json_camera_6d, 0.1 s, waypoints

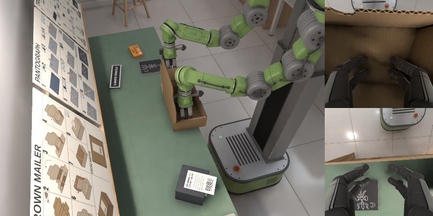R 38 -225 1637, 2 66 75, 22 73 -65, 43, tips 18 -30 146, 18 30 146, -18 30 146, -18 -29 146. L 100 29 1428, 0 65 76, 23 74 -64, 51, tips 18 33 146, 18 -33 146, -18 -32 146, -18 33 146. Base. Camera 1919, -1 -65 -76
{"right": {"position": [0.038, -0.225, 1.637], "rotation": [0.975, -0.176, 0.135, 0.221, 0.728, -0.649], "gripper": 0.043, "thumb": [0.018, -0.030, 0.146], "index": [0.018, 0.030, 0.146], "middle": [-0.018, 0.030, 0.146], "ring": [-0.018, -0.029, 0.146]}, "left": {"position": [0.100, 0.029, 1.428], "rotation": [0.974, -0.172, 0.145, 0.225, 0.739, -0.635], "gripper": 0.051, "thumb": [0.018, 0.033, 0.146], "index": [0.018, -0.033, 0.146], "middle": [-0.018, -0.032, 0.146], "ring": [-0.018, 0.033, 0.146]}, "base": [0.000, 0.000, 0.000]}

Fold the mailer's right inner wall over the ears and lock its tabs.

{"right": {"position": [0.038, -0.210, 1.624], "rotation": [0.975, -0.175, 0.134, 0.220, 0.720, -0.658], "gripper": 0.031, "thumb": [0.018, -0.024, 0.145], "index": [0.018, 0.020, 0.145], "middle": [-0.018, 0.022, 0.144], "ring": [-0.018, -0.020, 0.144]}, "left": {"position": [0.102, 0.036, 1.437], "rotation": [0.972, -0.188, 0.144, 0.236, 0.735, -0.636], "gripper": 0.059, "thumb": [0.018, 0.033, 0.146], "index": [0.018, -0.041, 0.149], "middle": [-0.018, -0.033, 0.146], "ring": [-0.018, 0.036, 0.147]}, "base": [0.000, 0.000, 0.000]}
